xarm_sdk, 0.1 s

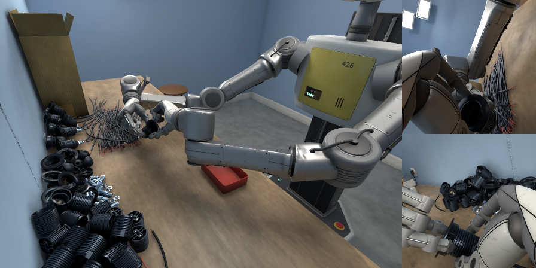R 747 -228 81, -32 76 -56, 86 48 16, 17, tips 15 26 134, 17 71 135, 7 48 68, -11 46 60. L 725 -210 103, 49 -57 -66, 38 82 -42, 34, tips 13 -14 134, 16 -82 136, 7 -47 76, -11 -44 68. Camera 934 392 455, -47 -72 -51, -85 53 4
right.set_servo_cartesian([746.8, -227.5, 80.9, 164.1, -54.1, 131.9])
right.set_gripper_position(139)
right.move_thumb(14.6, 26.4, 133.5)
right.move_index(17.3, 70.7, 135.1)
right.move_middle(7.4, 48.4, 67.7)
right.move_ring(-10.9, 46.2, 60.2)
left.set_servo_cartesian([725.4, -210.1, 103.3, -147.4, 38.4, 177.0])
left.set_gripper_position(282)
left.move_thumb(12.5, -13.8, 134.2)
left.move_index(16.1, -81.7, 135.5)
left.move_middle(6.8, -47.2, 75.8)
left.move_ring(-10.8, -43.7, 67.6)

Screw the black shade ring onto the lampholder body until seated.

right.set_servo_cartesian([746.9, -227.4, 80.6, 164.1, -54.1, 131.9])
right.set_gripper_position(19)
right.move_thumb(20.6, 65.4, 118.5)
right.move_index(23.7, 30.9, 115.1)
right.move_middle(7.4, 48.5, 67.6)
right.move_ring(-10.9, 45.5, 60.3)
left.set_servo_cartesian([725.4, -209.5, 102.8, -170.8, 47.7, 143.7])
left.set_gripper_position(162)
left.move_thumb(12.3, -18.5, 134.1)
left.move_index(16.1, -77.7, 135.5)
left.move_middle(6.8, -47.2, 74.0)
left.move_ring(-10.8, -44.4, 66.2)
